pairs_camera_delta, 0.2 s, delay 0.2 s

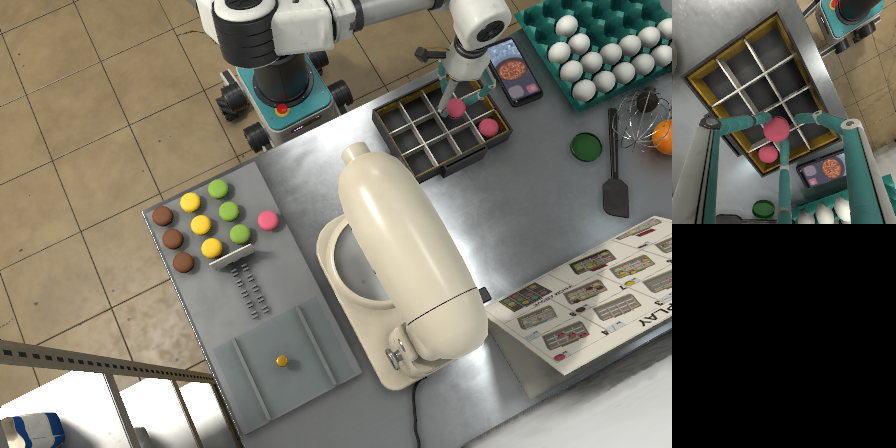R 241 -254 1224, 3 28 96, 54 -81 22, 42, tips 0 -29 199, 21 12 198, -25 15 199. Base. Camera 1189, -3 -28 -96

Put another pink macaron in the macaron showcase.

position x=+1 y=+5 z=+17 rotation rx=-0.1 ry=+0.0 rz=+0.1 grip=-15 thumb thumb_x=+0 thumb_y=+3 thumb_z=-1 index index_x=+1 index_y=+0 index_z=+0 middle middle_x=+3 middle_y=-5 middle_z=-1 | base forward=+0 left=+0 turn_left=+0.0
